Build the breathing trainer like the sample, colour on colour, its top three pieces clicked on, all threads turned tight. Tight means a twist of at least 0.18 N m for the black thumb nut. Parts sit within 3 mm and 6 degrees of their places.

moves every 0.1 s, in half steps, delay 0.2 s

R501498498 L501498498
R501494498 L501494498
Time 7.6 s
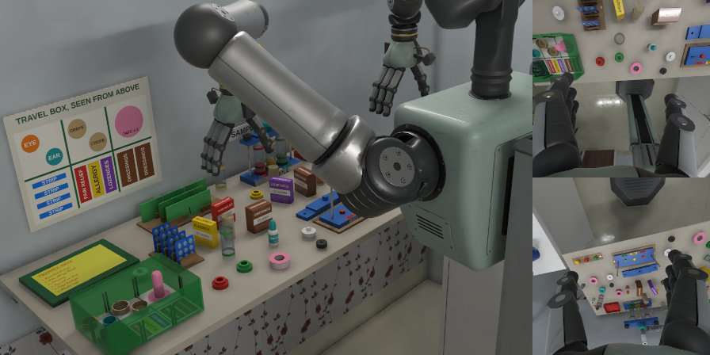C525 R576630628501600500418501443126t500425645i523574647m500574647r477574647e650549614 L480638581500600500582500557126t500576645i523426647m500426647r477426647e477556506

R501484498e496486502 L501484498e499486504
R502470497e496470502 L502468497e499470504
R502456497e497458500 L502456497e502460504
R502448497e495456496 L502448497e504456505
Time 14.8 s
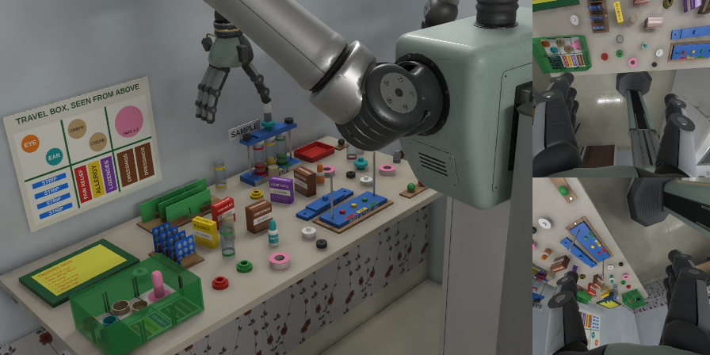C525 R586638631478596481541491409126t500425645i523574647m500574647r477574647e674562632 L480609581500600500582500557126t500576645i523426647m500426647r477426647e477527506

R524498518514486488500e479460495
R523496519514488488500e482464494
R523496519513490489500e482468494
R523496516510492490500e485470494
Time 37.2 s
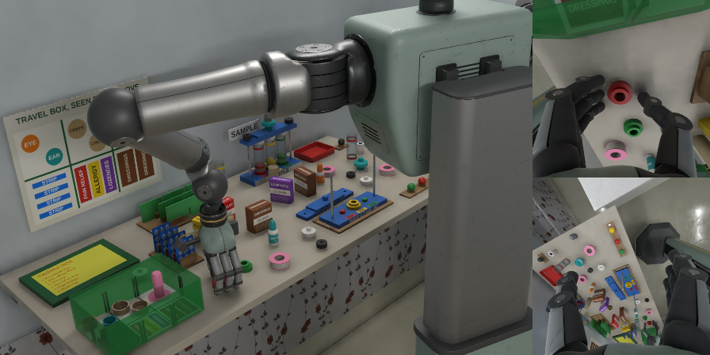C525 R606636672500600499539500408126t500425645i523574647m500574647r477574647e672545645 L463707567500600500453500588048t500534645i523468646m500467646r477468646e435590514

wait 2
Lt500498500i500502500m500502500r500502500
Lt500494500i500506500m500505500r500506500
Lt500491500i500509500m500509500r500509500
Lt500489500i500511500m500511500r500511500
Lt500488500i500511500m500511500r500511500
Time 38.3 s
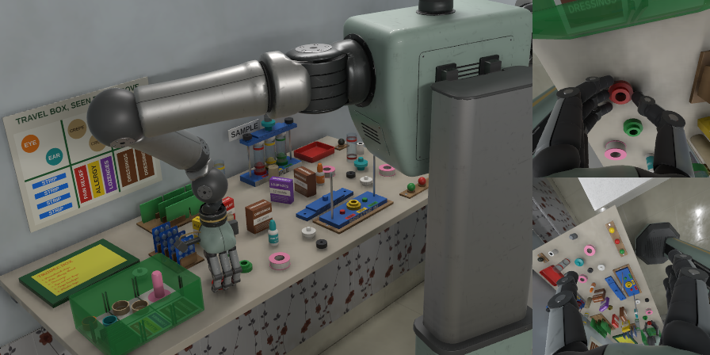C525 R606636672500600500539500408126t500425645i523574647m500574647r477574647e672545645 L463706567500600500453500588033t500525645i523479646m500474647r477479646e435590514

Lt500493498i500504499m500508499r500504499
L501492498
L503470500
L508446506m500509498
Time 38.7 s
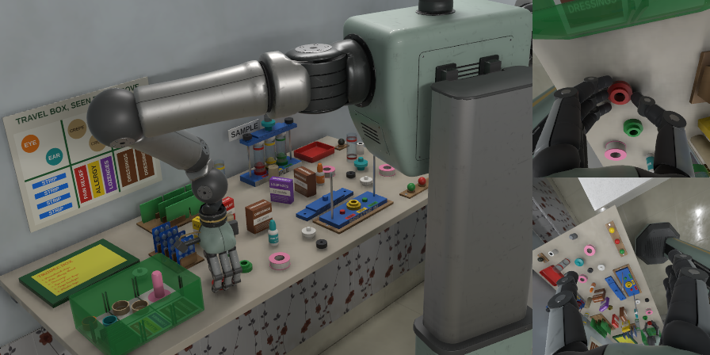C525 R605636672500600500539500408126t500425645i523574647m500574647r477574647e672545645 L463706567500600500453500588031t500523644i523480646m500474647r477480646e435590513

L530422524i500501500r500501500
L550412544497500500500r500501500
L567418561496500502500
L579434572496500502500
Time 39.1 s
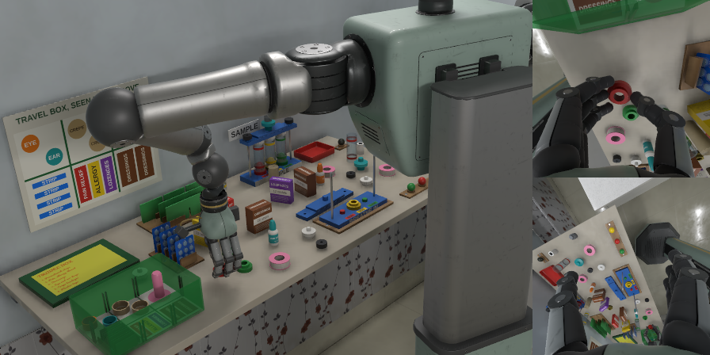C525 R605636672500600500539500408126t500425645i523574647m500574647r477574647e672545645 L467693571500600500453500588031t500522644i523481645m500474647r477482645e434587516

L584446578496500502500
L587452578e515458669
L590456577497500500500e535434669
L588456576497500500500e555434656
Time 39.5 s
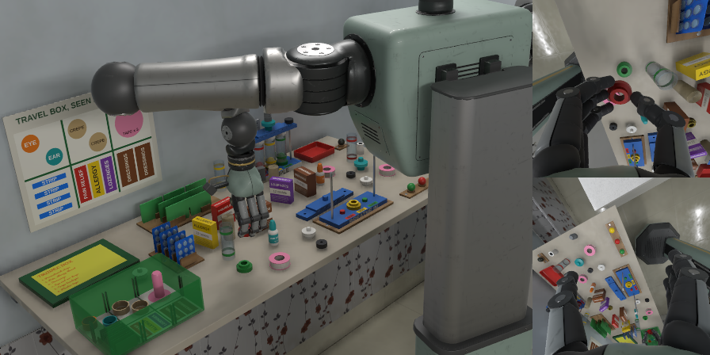C525 R605636673500600499539499408126t500425645i523574647m500574647r477574647e672545645 L486678589498600498453501588031t500523644i523482645m500474647r477482645e434581550

L590454577497500500500t500494499i500501500m500510497e569436639
L588456576497500500500e576438620
L584458578497500500500e581450603
L584458578497500500500e589448589
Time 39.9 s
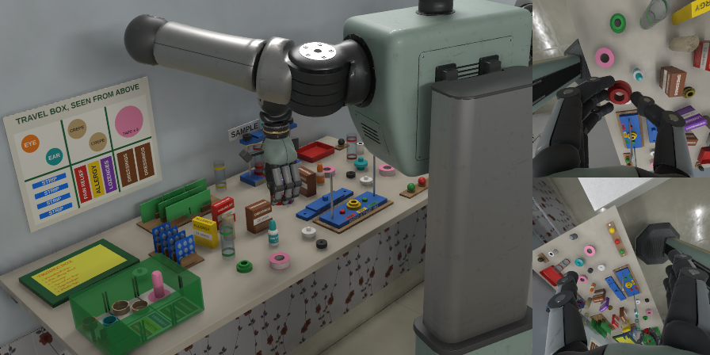C525 R606636673500600500539500408126t500425645i523574647m500574647r477574647e672545645 L503669604497600495452503588031t500523644i523482645m500474647r477482645e449565581

L585458577497500500500e592450577
L587462578497500500500e593468570
L586480580e595490567
L580510573499502502500
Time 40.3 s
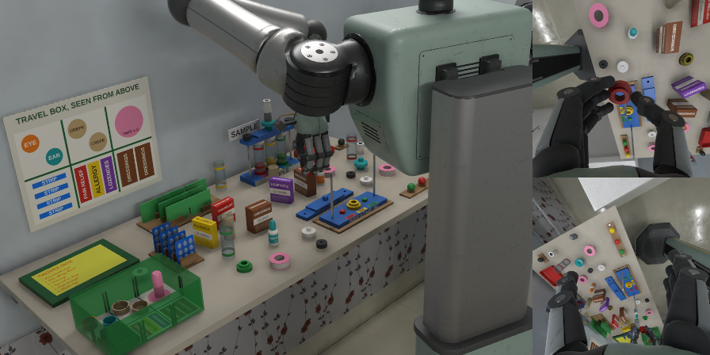C525 R606636673500600499539500408126t500425645i523574647m500574647r477574647e672545645 L523660622496600493452504588031t500523645i523482645m500475647r477482645e469556599

L557558551
L532596528500500500500
L509614509
L497610498
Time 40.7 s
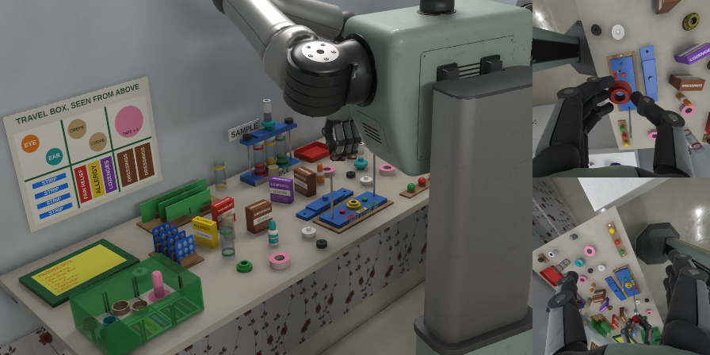C525 R606636673500600500539500408126t500425645i523574647m500574647r477574647e672545645 L539667636494599491453506588031t500523645i523482645m500475647r477482645e486564612

L495602494
L499586494
L501564496
L500538497
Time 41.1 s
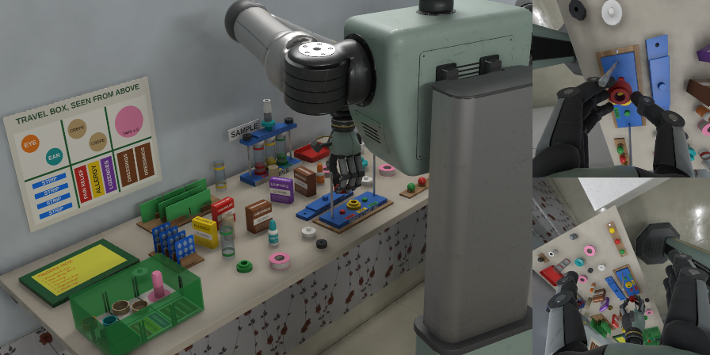C525 R606636673500600500540500408126t500425645i523574647m500574647r477574647e672545645 L539693637495599491453506588031t500523645i523482645m500475647r477482645e489580616

L500516497
L498504496
hold
hold
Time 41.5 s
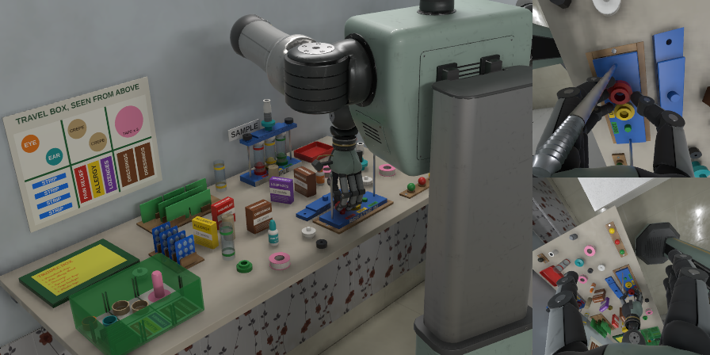C525 R606636673500600499539500408126t500425645i523574647m500574647r477574647e672545645 L539698637495599491453506588031t500523645i523482645m500475647r477482645e489584616

hold
hold
L498498496
L496498495
hold
